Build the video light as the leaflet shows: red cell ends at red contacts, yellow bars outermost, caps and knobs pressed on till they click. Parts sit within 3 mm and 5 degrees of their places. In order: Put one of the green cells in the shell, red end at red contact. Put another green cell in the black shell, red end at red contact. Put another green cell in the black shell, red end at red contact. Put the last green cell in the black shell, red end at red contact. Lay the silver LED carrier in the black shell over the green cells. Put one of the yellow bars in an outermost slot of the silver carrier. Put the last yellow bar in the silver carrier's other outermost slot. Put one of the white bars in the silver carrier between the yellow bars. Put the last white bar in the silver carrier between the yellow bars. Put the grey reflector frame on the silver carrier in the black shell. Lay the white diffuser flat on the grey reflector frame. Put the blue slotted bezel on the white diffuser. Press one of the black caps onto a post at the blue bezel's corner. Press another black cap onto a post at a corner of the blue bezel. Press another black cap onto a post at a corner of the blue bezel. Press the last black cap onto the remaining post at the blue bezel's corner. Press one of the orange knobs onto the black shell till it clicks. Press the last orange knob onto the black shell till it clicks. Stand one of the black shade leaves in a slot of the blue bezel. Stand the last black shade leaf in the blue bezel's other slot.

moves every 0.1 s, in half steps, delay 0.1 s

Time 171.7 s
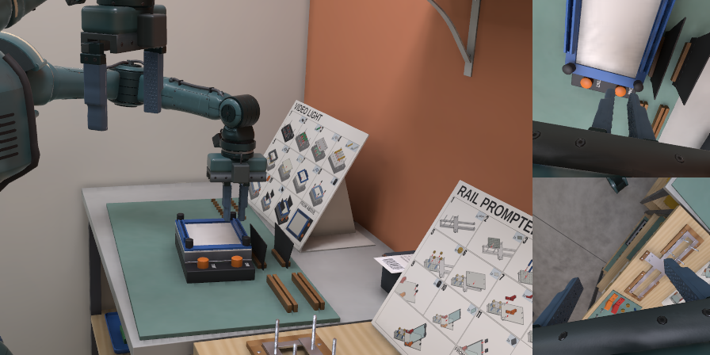C516 R461550468500600499537501593110e421525413 L495626607499600499597502524018e433569649

L590510564500496502500e546494455
L586524561500496502500
L566536547
L540542529502498500500
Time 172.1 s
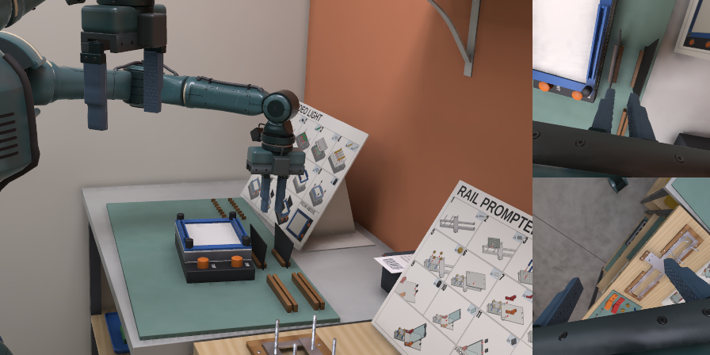C516 R461550468500600499537501593110e421525413 L513627620496600499596505526018e443568640

L518534514
L507518504
L502506501
hold
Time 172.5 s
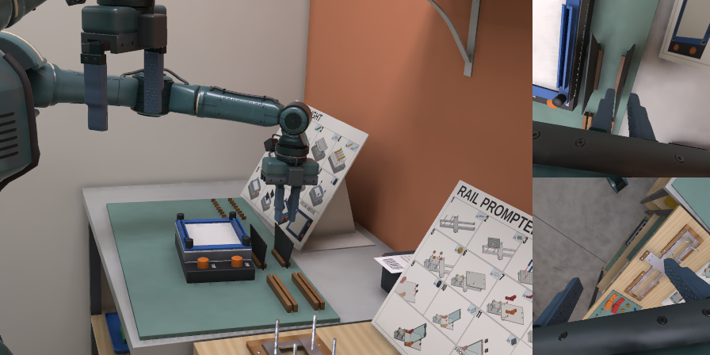C516 R461550468500600499537501593110e421525413 L519633624496600499596505527018e447571634

hold
L500520500500500502500
L500538498499500502500
L500546498
